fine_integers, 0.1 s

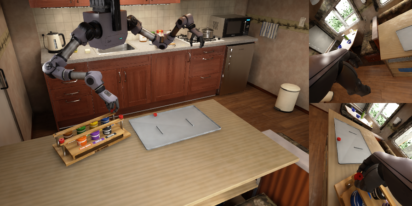R 411 -399 966, 0 0 -100, 95 31 0, 17, tips 15 31 124, 22 64 125, 5 61 125, -12 42 56, -27 39 51. L 539 459 1214, 0 0 -100, -100 -1 0, 66, tips 15 -6 125, 24 -88 125, 5 -87 126, -11 -40 66, -27 -38 59. Base. Camera 1322 -1231 1673, -51 72 -48, 81 58 1
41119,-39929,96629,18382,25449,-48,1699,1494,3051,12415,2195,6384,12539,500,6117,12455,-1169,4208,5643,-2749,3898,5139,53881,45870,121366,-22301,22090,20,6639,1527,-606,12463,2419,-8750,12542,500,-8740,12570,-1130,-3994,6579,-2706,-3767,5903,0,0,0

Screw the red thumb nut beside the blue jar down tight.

41175,-39852,96629,24021,20091,-40,189,1794,5351,11515,2095,4984,12060,500,5250,12068,-1162,4242,5606,-2729,3919,5101,53886,45922,121405,-22298,22085,51,6643,1532,-592,12445,2454,-8811,12538,500,-8752,12489,-1165,-3997,6501,-2715,-3780,5912,-3,3,0
